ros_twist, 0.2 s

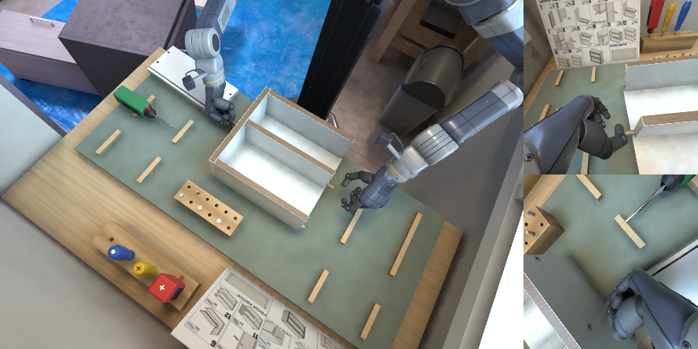R 446 -80 71, 0 87 -50, 33 -47 -82, 0, tips 21 44 80, 17 48 124, 6 43 74, -10 40 67, -22 39 60. L 445 280 101, -4 -48 -87, -94 -27 19, 7, tips 33 -37 109, 16 -77 116, 6 -42 85, -10 -39 70, -21 -39 61. Base. Camera 800 183 840, -33 -14 -93, -55 83 7

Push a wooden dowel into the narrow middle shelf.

right_twist: {linear: {x: 0.000, y: 0.000, z: 0.000}, angular: {x: 0.00, y: 0.00, z: 0.00}}
right_gripper: {position: 0.000}
right_thumb: {thumb_x: 0.000, thumb_y: 0.000, thumb_z: 0.000}
right_index: {index_x: 0.000, index_y: 0.000, index_z: 0.000}
right_middle: {middle_x: 0.000, middle_y: 0.000, middle_z: 0.000}
right_ring: {ring_x: 0.000, ring_y: 0.000, ring_z: 0.000}
right_little: {little_x: 0.000, little_y: 0.000, little_z: 0.000}
left_twist: {linear: {x: 0.000, y: 0.000, z: 0.000}, angular: {x: 0.00, y: 0.00, z: 0.00}}
left_gripper: {position: 0.031}
left_thumb: {thumb_x: 0.074, thumb_y: -0.177, thumb_z: -0.103}
left_index: {index_x: 0.032, index_y: -0.193, index_z: -0.061}
left_middle: {middle_x: -0.004, middle_y: -0.390, middle_z: 0.054}
left_ring: {ring_x: -0.028, ring_y: -0.339, ring_z: 0.141}
left_little: {little_x: -0.063, little_y: -0.217, little_z: 0.168}
cmd_vel: {linear: {x: 0.000, y: 0.000}, angular: {z: 0.00}}
